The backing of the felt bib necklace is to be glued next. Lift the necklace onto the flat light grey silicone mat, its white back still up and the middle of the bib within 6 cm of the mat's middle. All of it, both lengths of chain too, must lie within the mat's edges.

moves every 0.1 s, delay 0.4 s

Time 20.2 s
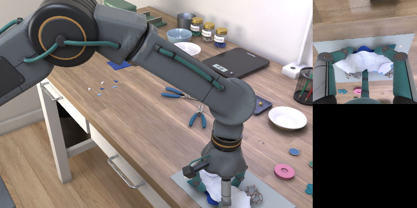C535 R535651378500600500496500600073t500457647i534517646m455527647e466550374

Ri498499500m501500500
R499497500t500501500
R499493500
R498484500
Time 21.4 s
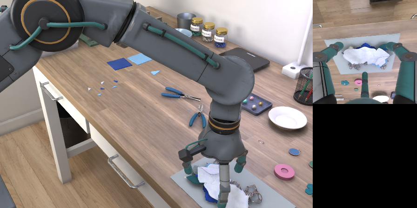C535 R532637378500600500496500600113t500436646i555532647m444532647e461543374

hold
hold
hold
hold
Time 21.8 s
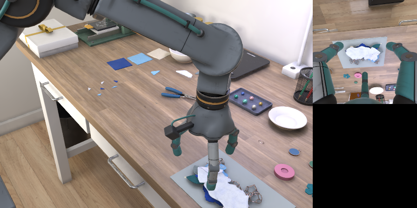C535 R525624378501600500496500600113t500436646i555532647m444532647e452534373

hold
hold
R500499501
hold
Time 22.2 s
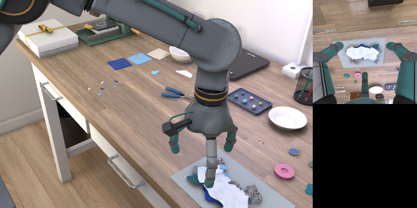C535 R525623378500600500496500600113t500436646i555532647m444532647e451533373

hold
R499499500
hold
hold
